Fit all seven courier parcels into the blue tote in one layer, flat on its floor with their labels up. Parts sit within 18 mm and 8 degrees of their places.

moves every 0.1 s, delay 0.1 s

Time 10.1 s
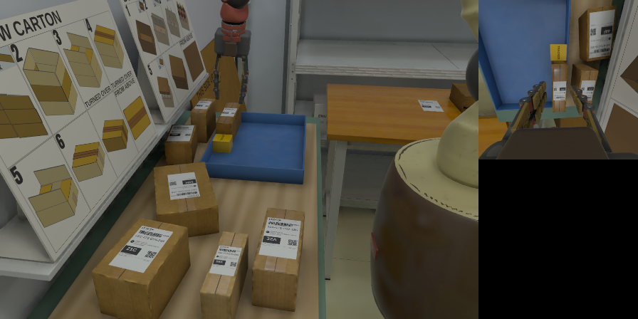C528 R493596531492599514401491509054e562469465

R496493476515490501540
R494500477515489501540
R493506476515488500540
R493508477515488500540
R493511477514488501540
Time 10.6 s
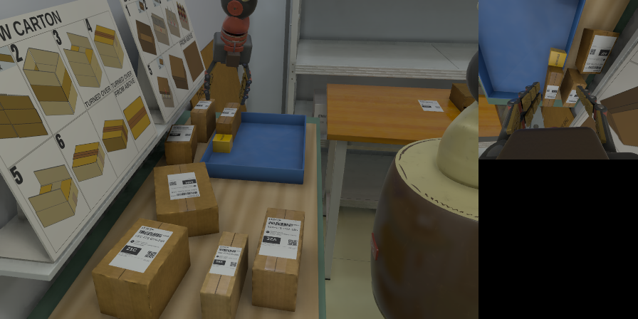C528 R490595519485591538402490484085e567462449

R493512477514488501540
R494512477514488502534
R494512477514488503500
R494511478515487504500
R493511479515487505500
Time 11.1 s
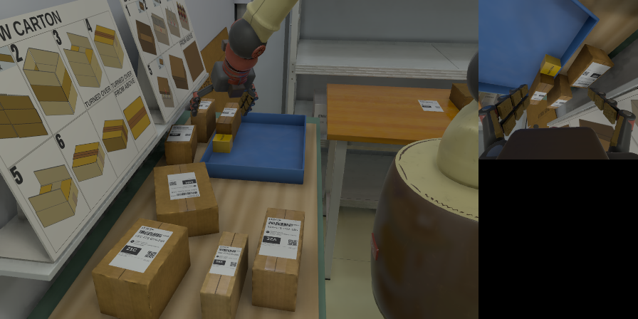C528 R486603506471578556408495460128e570470438

R491511479515488505500
R487510480514489506500
R478510482514490506500e494529491
R472509484513491506500e478522497
R472506488510493506500e475515499
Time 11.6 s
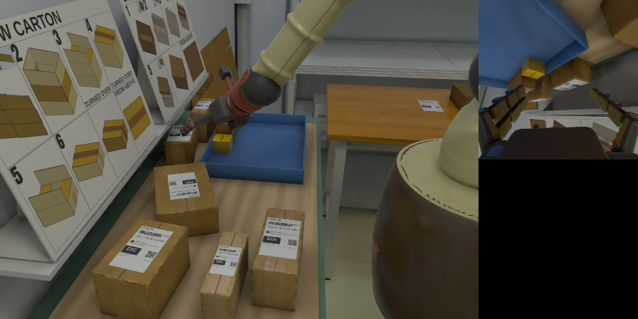C528 R478609495452558566419500441132e576487430

R479501493506495505500e481510501
R490498497503498503500
hold
hold
hold
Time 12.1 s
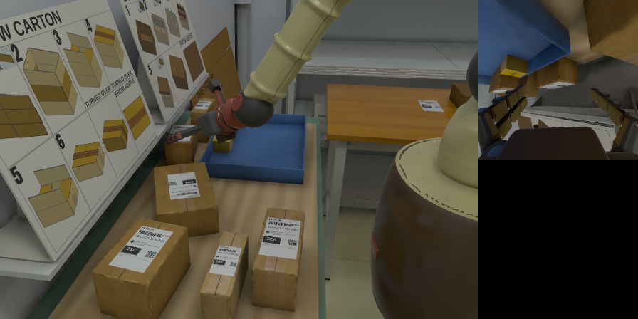C528 R470611492446550567423501437132e568491429

R500498501
hold
R500498502
hold
hold
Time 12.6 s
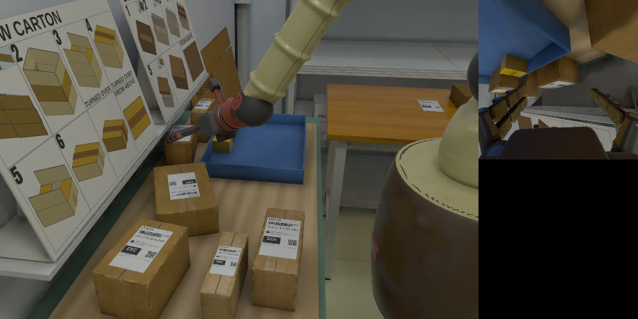C528 R470611493445550567423501437132e568492430

hold
R498503506e490504505
R493507512
R488512517501500501500
R486513520
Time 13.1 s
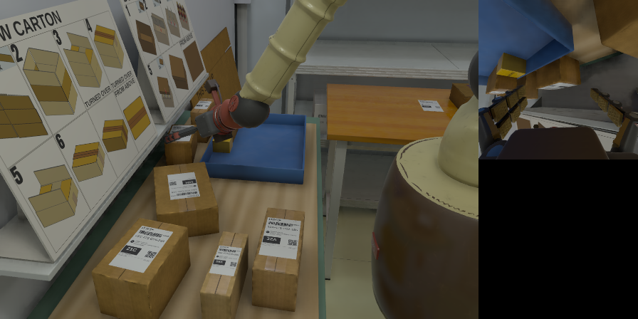C528 R467613496445550567423501437132e565493431

R486513520
R486511519
R490509514
R494505509500500500460
R499500502500500500460
